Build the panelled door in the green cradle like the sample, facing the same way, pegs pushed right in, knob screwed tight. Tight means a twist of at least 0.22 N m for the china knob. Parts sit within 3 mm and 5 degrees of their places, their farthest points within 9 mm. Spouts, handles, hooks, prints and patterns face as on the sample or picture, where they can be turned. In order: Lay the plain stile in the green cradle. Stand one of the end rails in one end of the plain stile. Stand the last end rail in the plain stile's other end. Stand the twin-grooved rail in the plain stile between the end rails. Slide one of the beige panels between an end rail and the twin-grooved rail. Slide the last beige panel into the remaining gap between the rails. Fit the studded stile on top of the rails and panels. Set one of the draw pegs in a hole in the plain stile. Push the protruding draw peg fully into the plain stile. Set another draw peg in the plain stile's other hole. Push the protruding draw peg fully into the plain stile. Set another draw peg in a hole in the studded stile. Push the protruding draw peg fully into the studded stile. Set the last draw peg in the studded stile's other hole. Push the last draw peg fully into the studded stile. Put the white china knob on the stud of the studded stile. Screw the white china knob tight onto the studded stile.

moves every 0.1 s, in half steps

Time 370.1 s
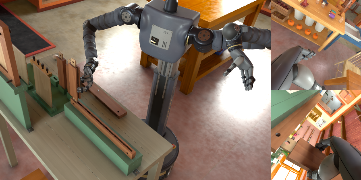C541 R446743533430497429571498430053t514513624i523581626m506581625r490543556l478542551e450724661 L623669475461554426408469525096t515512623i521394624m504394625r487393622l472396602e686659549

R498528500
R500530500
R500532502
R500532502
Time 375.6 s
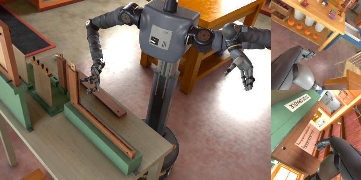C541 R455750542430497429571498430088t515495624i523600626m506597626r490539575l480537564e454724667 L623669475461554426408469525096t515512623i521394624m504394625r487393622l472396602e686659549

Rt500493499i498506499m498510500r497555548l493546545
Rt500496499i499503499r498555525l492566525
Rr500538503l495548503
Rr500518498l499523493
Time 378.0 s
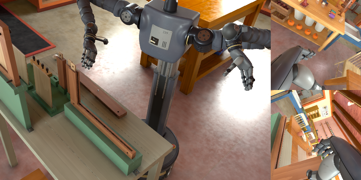C541 R458717547469575441544457421053t515513624i521581625m504581625r487581622l472584609e440667667 L623669475461554426408469525096t515512623i521394624m504394625r487393622l472396602e686659549

R483484511514516469500
R481488513514516469500
R479490516512518469500
R475496518512520471500
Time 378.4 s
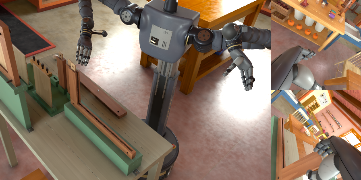C541 R455715549480585451526456414053t515513624i521581625m504581625r487581622l472584609e444654667 L623669475461554426408469525096t515512623i521394624m504394625r487393622l472396602e686659549

R473498520512520471500
R472500522510520471500
R470500522510520471500
R468504525510520471500
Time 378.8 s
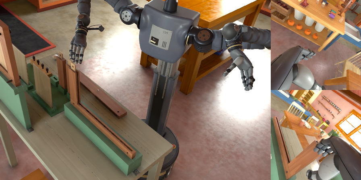C541 R449715555494592461501461408053t515513624i521581625m504581625r487581622l472584609e448644667 L623669475461554426408469525096t515512623i521394624m504394625r487393622l472396602e686659549

R466508527508522471500
R464510529508522471500
R460510531508524471500
R458512533506524471500
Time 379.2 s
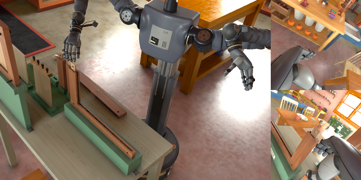C541 R442717561509594466478469408053t515513624i521581625m504581625r487581622l472584609e452637666 L623669475461554426408469525096t515512623i521394624m504394625r487393622l472396602e686659549

R457516535504522472500
R455518540504522472500
R453520542504524472500
R451522544504524472500
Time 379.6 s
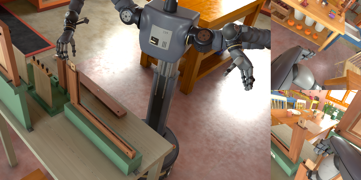C541 R433720569523591466457478413053t515513624i521581625m504581625r487581622l472584609e455632664 L623669475461554426408469525096t515512623i521394624m504394625r487393622l472396602e686659549

R447524546502524472500
R445526546500524470500
R444528548500524470500
R446528548500522474500e484502473
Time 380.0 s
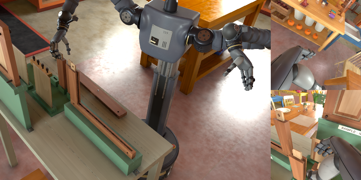C541 R422725579536585461438490422053t515513624i521581625m504581625r487581622l472584609e453631659 L623669475461554426408469525096t515512623i521394624m504394625r487393622l472396602e686659549

R451526544500518478500e484506477
R463520535501514482500
R476514524499510488500
R489508513500506494500
